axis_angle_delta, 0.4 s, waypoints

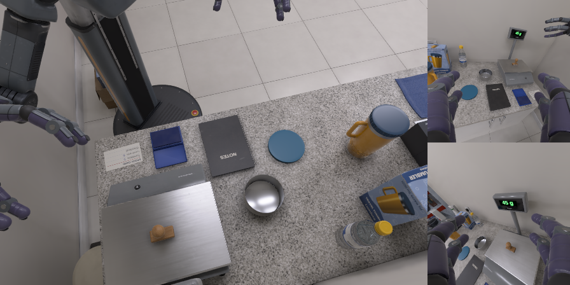R 506 -599 466, 92 -5 -38, -19 -92 -34, 132, tips 22 -75 176, 22 75 176, -22 75 176, -22 -75 176. L 562 11 380, 39 -84 -38, -87 -47 16, 151, tips 22 88 176, 22 -88 176, -22 -88 176, -22 88 176. Camera 806 -576 843, -24 37 -90, 86 51 -2

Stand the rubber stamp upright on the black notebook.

right position: 2.6 1.4 -8.9; rotation: -0.17 0.69 -0.70 11.9; gripper: 11.0; thumb: 0.0 1.1 0.0; index: 0.0 -1.2 0.0; middle: 0.0 -1.2 0.0; ring: 0.0 1.2 0.0
left position: 0.0 0.1 0.0
